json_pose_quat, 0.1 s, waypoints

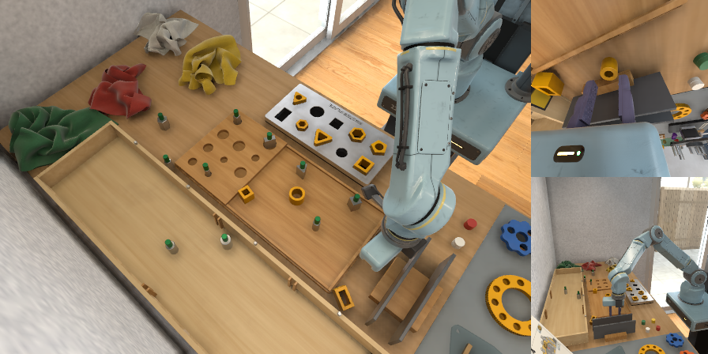R 601 166 52, 0 7 -100, -99 15 1, 33. Base. Camera 918 157 737, -35 -36 -87, -68 73 -3
{"arm": {"position": [0.601, 0.166, 0.052], "rotation": [0.022, -0.651, 0.758, 0.024], "gripper": 0.033}, "base": [0.000, 0.000, 0.000]}

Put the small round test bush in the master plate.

{"arm": {"position": [0.601, 0.166, 0.032], "rotation": [0.024, -0.649, 0.760, 0.022]}}
